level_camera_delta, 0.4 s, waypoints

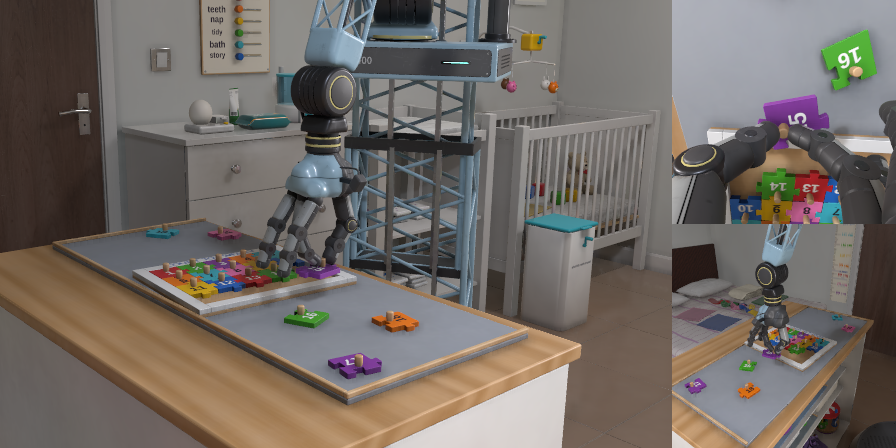R -19 386 1374, 0 100 0, -79 0 -61, 6, tips 0 -16 176, 30 98 175, 0 13 178, -30 99 174. Base. Camera 480, 0 24 97, 100 -1 0

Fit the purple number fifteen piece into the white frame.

R473500593500411500494t500507497i500496501m500489496r500495501 B500500500
